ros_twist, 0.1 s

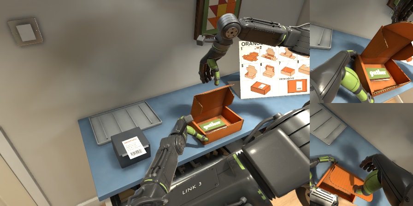R 498 25 216, -33 0 -94, 94 0 -33, 57, tips 15 11 124, 21 82 125, 4 83 125, -13 83 122, -27 85 109. L 442 112 41, 0 -87 -49, -100 0 0, 96, tips 14 23 118, 21 -115 118, 5 -114 121, -13 -109 120, -28 -108 100. Base. Camera -57 514 620, 75 -33 -58, -42 -91 -4

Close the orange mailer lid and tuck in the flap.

right_twist: {linear: {x: 0.000, y: 0.000, z: 0.000}, angular: {x: 0.00, y: 0.00, z: 0.00}}
right_gripper: {position: 0.057}
right_thumb: {thumb_x: 0.000, thumb_y: 0.000, thumb_z: 0.000}
right_index: {index_x: 0.000, index_y: 0.000, index_z: 0.000}
right_middle: {middle_x: 0.000, middle_y: 0.000, middle_z: 0.000}
right_ring: {ring_x: 0.000, ring_y: 0.000, ring_z: 0.000}
right_little: {little_x: 0.000, little_y: 0.000, little_z: 0.000}
left_twist: {linear: {x: 0.000, y: 0.000, z: 0.000}, angular: {x: 0.00, y: 0.00, z: 0.00}}
left_gripper: {position: 0.096}
left_thumb: {thumb_x: 0.000, thumb_y: 0.000, thumb_z: 0.000}
left_index: {index_x: 0.000, index_y: 0.000, index_z: 0.000}
left_middle: {middle_x: 0.000, middle_y: 0.000, middle_z: 0.000}
left_ring: {ring_x: 0.000, ring_y: 0.000, ring_z: 0.000}
left_little: {little_x: 0.000, little_y: 0.000, little_z: 0.000}
cmd_vel: {linear: {x: 0.000, y: 0.000}, angular: {z: 0.00}}
